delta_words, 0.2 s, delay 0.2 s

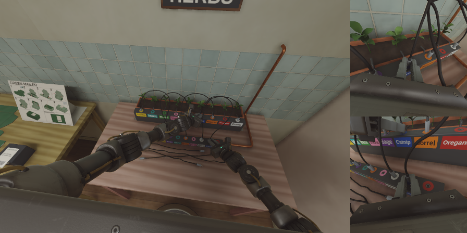R 221 748 408, -34 46 82, 92 0 39, 11. L 159 683 557, 60 45 66, 74 0 -67, 11. Base. Camera 801, 0 78 63, 100 0 0

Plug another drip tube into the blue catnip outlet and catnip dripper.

R up 1 tipaway 0 open 15 L up 1 near 1 tipaway 0 open 18 B500500500
